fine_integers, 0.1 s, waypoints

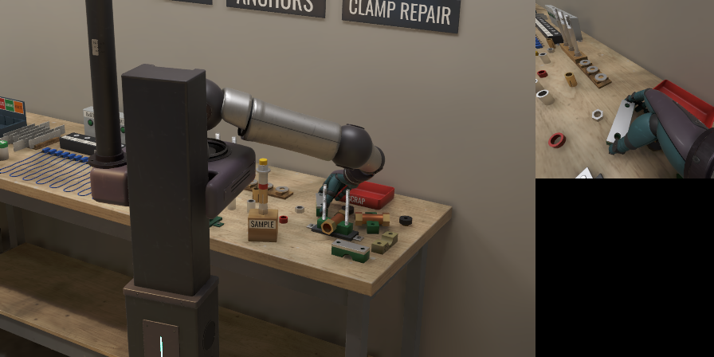R 605 -129 34, -15 48 -87, 95 31 0, 87, tips 14 0 126, 22 102 125, 3 101 126, -12 97 122, -28 96 107. Base. Camera -1503 -717 969, 88 31 -37, 34 -94 0
60483,-12910,3426,-15794,-21753,-4258,8700,1397,-41,12592,2164,10229,12509,321,10090,12563,-1226,9672,12176,-2763,9568,10672,0,0,0

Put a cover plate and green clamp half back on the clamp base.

60546,-12895,3685,-15725,-21747,-4226,7335,1603,4629,12264,2001,6920,12801,405,8414,12572,-1272,9693,12176,-2783,9733,10645,0,12,1
